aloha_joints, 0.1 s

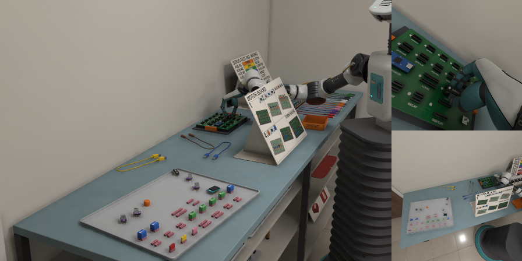R joints 19 55 85 31 -69 40, 496 -617 45, 5 -1 -100, 75 -66 4, 17, tips 15 30 124, 24 62 126, 6 63 125, -10 42 57, -21 41 52. Torso joints 280. Base. Camera 1176 1590 722, -21 -92 -31, -97 22 0
[0.332, 0.965, 1.490, 0.541, -1.210, 0.696, 0.18, 0.015, 0.030, 0.124, 0.024, 0.062, 0.126, 0.006, 0.063, 0.125, -0.010, 0.042, 0.057, -0.021, 0.041, 0.052, 0.280, 0.000, 0.000, 0.000]

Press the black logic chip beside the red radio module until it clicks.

[0.336, 0.977, 1.504, 0.551, -1.225, 0.701, 0.18, 0.015, 0.030, 0.124, 0.024, 0.064, 0.126, 0.006, 0.063, 0.125, -0.010, 0.040, 0.062, -0.021, 0.041, 0.055, 0.280, 0.000, 0.000, 0.000]
